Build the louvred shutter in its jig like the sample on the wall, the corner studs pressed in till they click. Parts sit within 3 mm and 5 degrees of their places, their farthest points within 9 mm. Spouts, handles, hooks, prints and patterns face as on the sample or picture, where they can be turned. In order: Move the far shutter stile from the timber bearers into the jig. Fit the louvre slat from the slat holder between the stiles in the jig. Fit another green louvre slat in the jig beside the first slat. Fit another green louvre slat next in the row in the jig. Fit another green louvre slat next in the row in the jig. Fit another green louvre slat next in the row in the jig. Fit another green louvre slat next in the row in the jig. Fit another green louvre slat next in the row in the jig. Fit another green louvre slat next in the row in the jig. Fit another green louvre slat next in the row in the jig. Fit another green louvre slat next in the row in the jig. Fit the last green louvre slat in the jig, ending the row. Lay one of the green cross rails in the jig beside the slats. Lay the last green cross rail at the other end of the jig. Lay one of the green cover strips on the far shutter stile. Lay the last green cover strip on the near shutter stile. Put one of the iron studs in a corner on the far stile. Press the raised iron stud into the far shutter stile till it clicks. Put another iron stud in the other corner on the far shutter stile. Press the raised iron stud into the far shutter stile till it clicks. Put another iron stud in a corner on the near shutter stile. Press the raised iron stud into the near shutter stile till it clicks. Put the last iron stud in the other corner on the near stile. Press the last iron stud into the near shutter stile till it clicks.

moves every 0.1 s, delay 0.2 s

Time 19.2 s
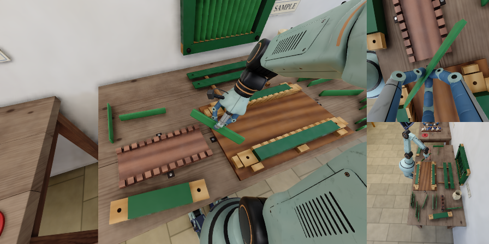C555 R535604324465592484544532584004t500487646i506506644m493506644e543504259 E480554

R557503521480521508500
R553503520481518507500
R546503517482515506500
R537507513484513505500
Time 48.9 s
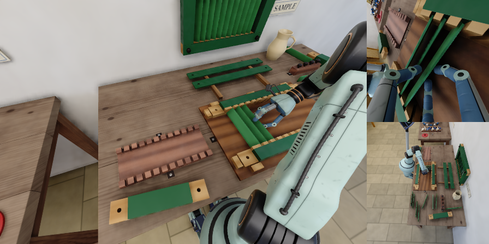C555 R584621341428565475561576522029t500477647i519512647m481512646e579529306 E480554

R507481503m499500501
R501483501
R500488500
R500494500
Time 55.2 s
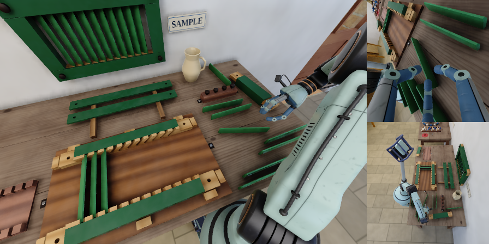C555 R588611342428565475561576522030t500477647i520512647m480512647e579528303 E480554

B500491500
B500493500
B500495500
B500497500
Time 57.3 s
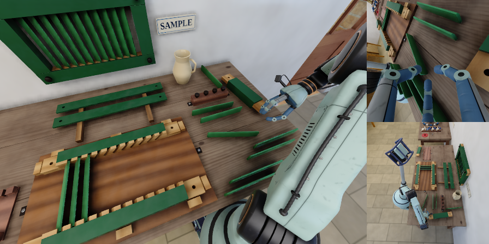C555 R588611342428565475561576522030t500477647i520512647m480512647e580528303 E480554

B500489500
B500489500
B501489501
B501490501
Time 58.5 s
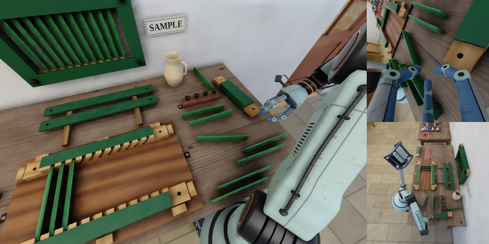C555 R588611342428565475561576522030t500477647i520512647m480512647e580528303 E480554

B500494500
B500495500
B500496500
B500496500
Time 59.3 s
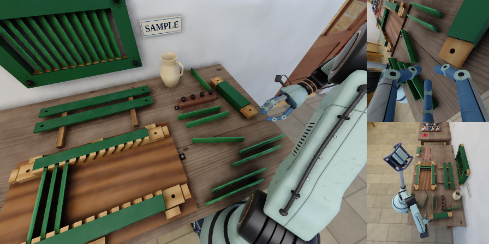C555 R588611342428565475561576522030t500477647i520512647m480512647e580528303 E480554

hold
hold
hold
hold
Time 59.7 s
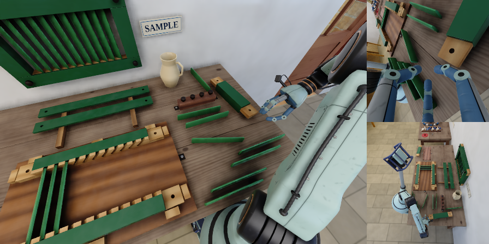C555 R588611342428565475561576522030t500477647i520512647m480512647e580528303 E480554

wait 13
E510500
E534501
E568503
E599504
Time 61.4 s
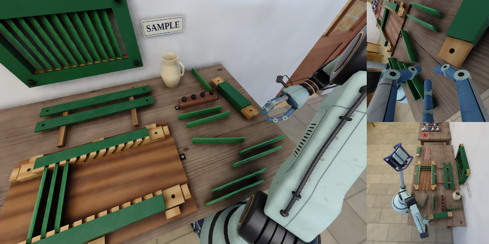C555 R590611340427565477561576521030t500477647i520512647m480512647e581528302 E481554

E617505
E618505
E602504
E571503
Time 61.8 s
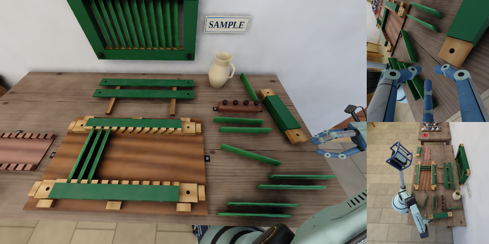C556 R626611295424565508565576494030t500477647i520512647m480512647e602528263 E505555

hold
hold
hold
hold
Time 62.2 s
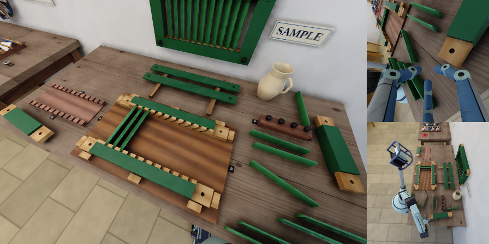C556 R638611254430565530560576475030t500477647i520512647m480512647e606527231 E522556

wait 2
R500499500t500499500i501500500
R500495501
R498491502501499499500
R494488508503495495500
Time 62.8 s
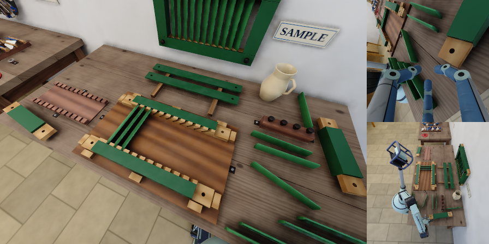C556 R638610253430565531560576475031t500476647i520512647m480512647e606527230 E523556

R489488516505492491500
R482492524507488486500
R478497530508484482500
R475499534509480480500
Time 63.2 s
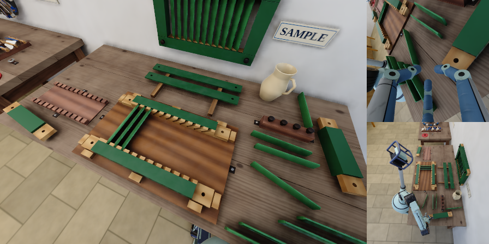C556 R635606258435570529569571484032t500476647i521512647m480512647e600523231 E523556

R474500536509478480500
R473501537508477480500
R473500538506476480500
R473500537505475481500
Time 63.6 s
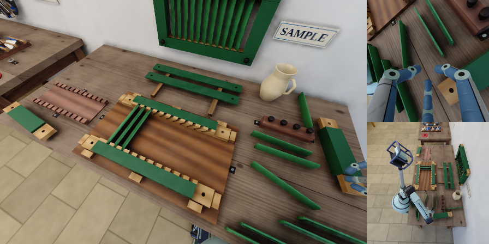C556 R625606273450584520587547517032t500476647i521512647m480512647e584515236 E523556

R473500537504475482500
R473500537503475483500
R474500536502475484500
R475501534500476485500
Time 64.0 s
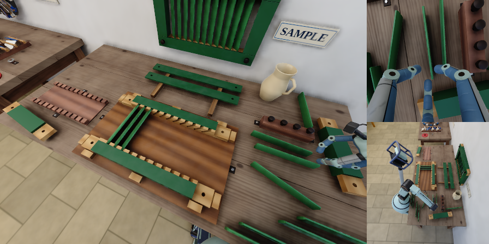C556 R613607289471595510583520552032t500476647i521512647m480512647e569510237 E523556

R478501530499478487500
R482501526498481489500
R484501522498484491500
R487505517499487494500
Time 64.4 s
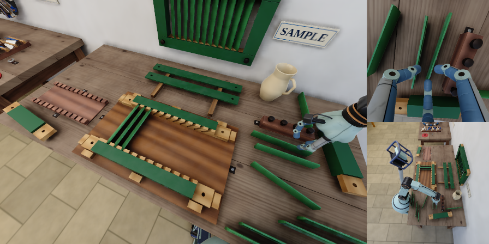C556 R604607303490599502562505579032t500476647i521512647m480512647e563509238 E523556

R491508512499491496500
R495509507499495497500
R498507503500498499500
R499504500500499500500
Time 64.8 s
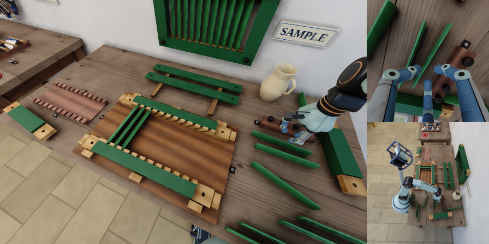C556 R599610310499600498547502588032t500476647i521512647m480512647e561510242 E523556

hold
hold
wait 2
R501505500
R501510500
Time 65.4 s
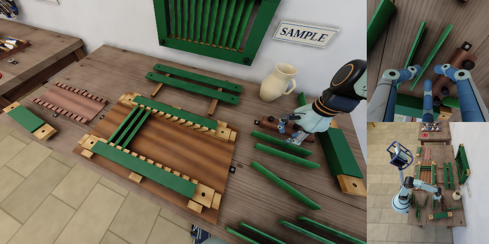C556 R599611310499600498546502589032t500476647i521512647m480512647e562510243 E523556

R500515500501500500500
R500519500
R500520500
R500517500
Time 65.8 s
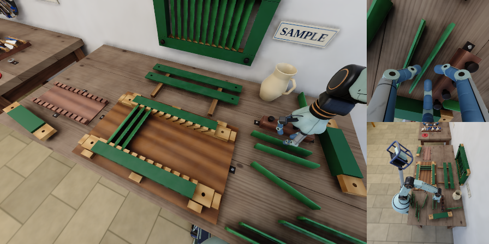C556 R599615310499600499546502589032t500476647i521512647m480512647e562511244 E523556

R500512500
R500508500
R500504500
hold
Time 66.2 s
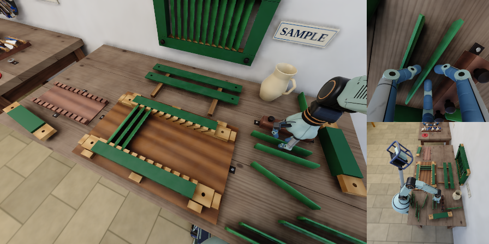C556 R599623310499600499546501589032t500476647i521512647m480512647e564512247 E523556

hold
Rt500506500i495497500m506496500
Rt500512500i490494500m511494500
Rt500512500i490494500m507495500
Rt500505500i495497500m506496499
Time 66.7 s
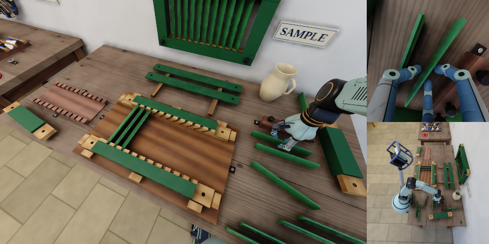C556 R599624310499600499546501589029t500477647i520511647m481511647e564513248 E523556

Rt500502499i497499498m504498498
Rt500506496i492495495m510494494
Rt500511494i487492492m515491491
Rt500513493i487491491m514491491
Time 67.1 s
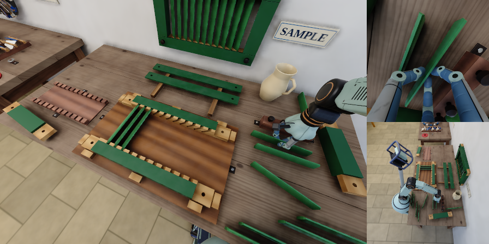C556 R599624310499600499546501589012t500486647i512507647m488507647e564513248 E523556

Ri489492492m512491492
R500495500
R500489500i490492494
R500481500
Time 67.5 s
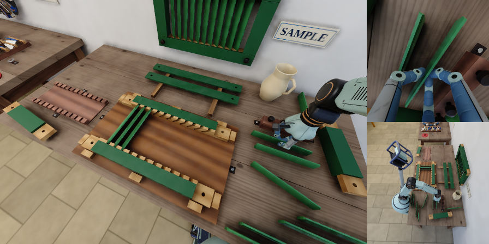C556 R599624310499600499546501589004t500487646i507506644m494506644e564513248 E523556

R498473500500501501500
R489466500500504502500
R477465500501508504500
R459476502502514508500
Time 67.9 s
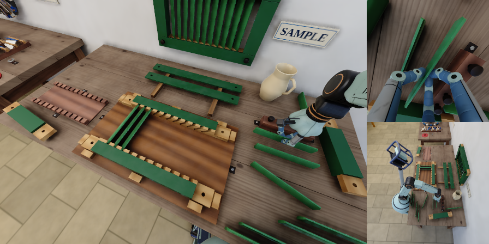C556 R598616311499600499546501589004t500487646i507506644m494506644e562511244 E523556

R445490503502519511500
R439498502501522513500
R437500502500522514500m510490493
R436501502500522514500
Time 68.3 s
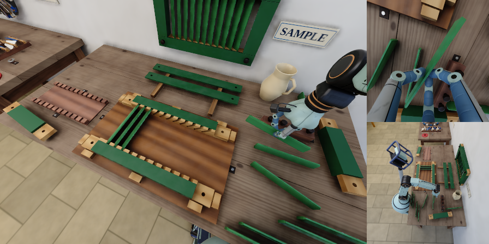C556 R582605312489599503563505578004t500487646i507506644m494506644e557507237 E523556

R435501503499522515500
R436501503498522515500
R437501502497521515500
R436501502496520516500
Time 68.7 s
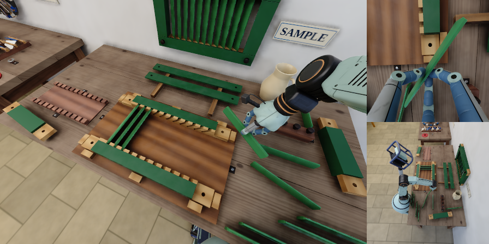C556 R553605313472596509583519553004t500487646i507506644m494506645e554506232 E523556

R436501502495520517500
R436502502494520517500
R437502502493519517500
R436501503492519517500
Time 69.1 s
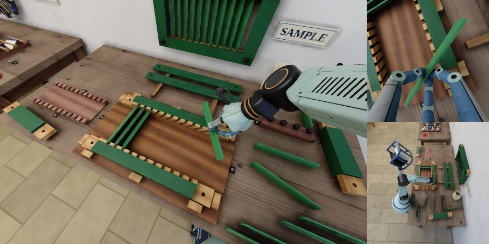C556 R525605315455588515588541524004t500487646i507506644m494506645e553505230 E523556

R437501503492518517500
R442502502492516516500i491491493m510490492
R448502502492514515500i490492493m511491492
R455505502493511512500
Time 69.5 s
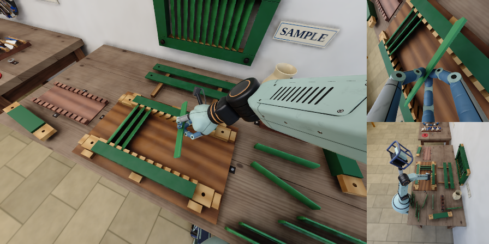C556 R497605316440578521578562494004t500487646i507506644m494505645e551506234 E523556

R462509503495509509500
R473512504497506506500
R482514503498503504500
R489512503
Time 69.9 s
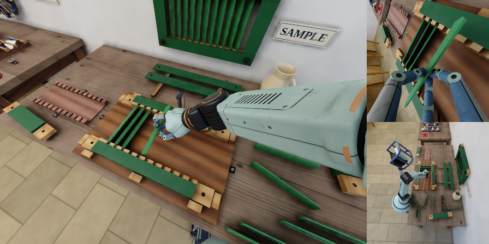C556 R477607317432569524564572475004t500487646i507506644m494506645e547508241 E523556

R494508502
hold
hold
R500500500
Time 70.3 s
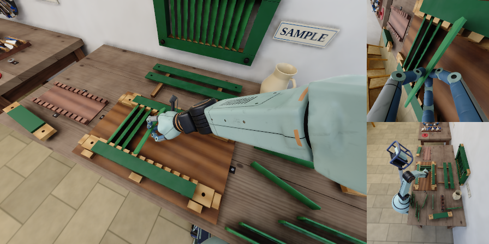C556 R471612319430567525561574472004t500487646i507506644m494506645e544510246 E523556

hold
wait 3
R498502500
R495504500500501501500
R494505501
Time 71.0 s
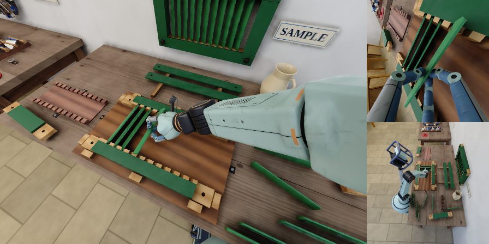C556 R471612319430567525561574472004t500487646i507506644m494506645e544510247 E523556

R496505502500500500500
R497504503
R498503504
R498502502502502499500
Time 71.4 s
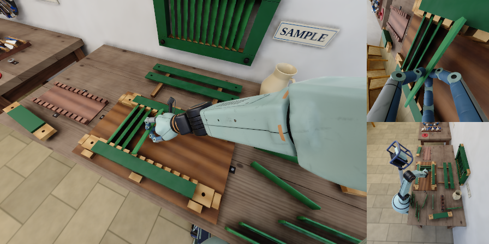C556 R469614319430567525560574472004t500487646i507506644m494506645e542511249 E523556

R497503501503503499500
R496505501502503499500
R494507501
R492508503
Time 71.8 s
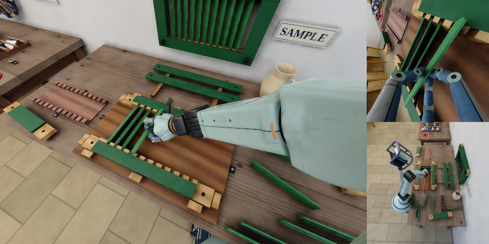C556 R467616320431567529560575472004t500487646i506506644m494506645e541511249 E523556

R490510504
R490511504
R490511504
R492508503
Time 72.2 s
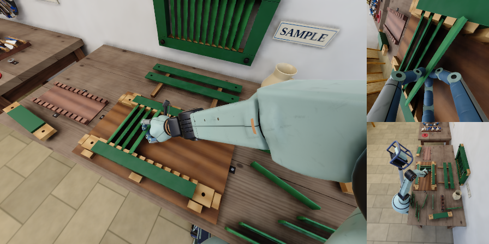C556 R464620322432567530561574471004t500487646i507506644m494506644e539513252 E523556

R495505502
R498502501
hold
hold
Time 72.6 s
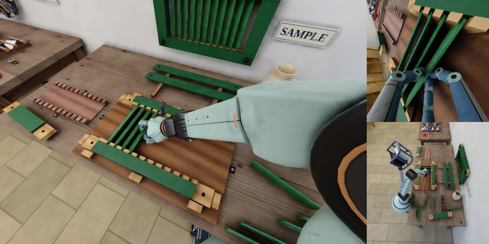C556 R461623323432567530561574472004t500487646i507506644m494506644e536515256 E523556

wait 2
Rt500506497i495496496m505495496
Rt500501500i499500500m501500500
Rt500498500i502501500m498501500
Rt500496500i503502500m496502500
Rt500490499i509505500m488505500
Rt500490500i511505501m485506501
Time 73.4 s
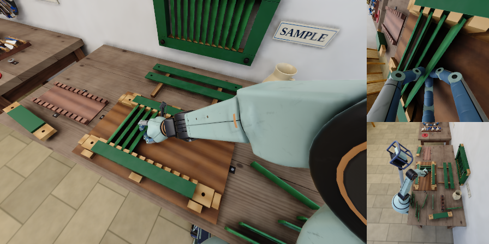C556 R461623323432567530560574472007t500485646i508507645m493507645e536515256 E523556

Rt500495501i509504502m489504502
Rt500499501i506502502m495502502
R502499500m499500501
R504496498
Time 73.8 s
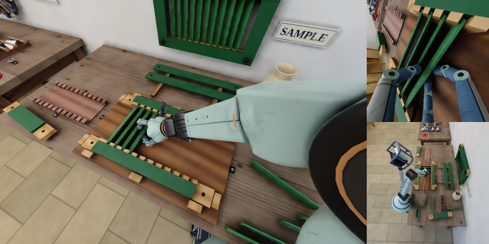C556 R461623323432567530560574471030t500476647i518512646m480512646e536516256 E523556

R509491496
R514486494i501500500
R520481494501498498500
R525477494503495495500
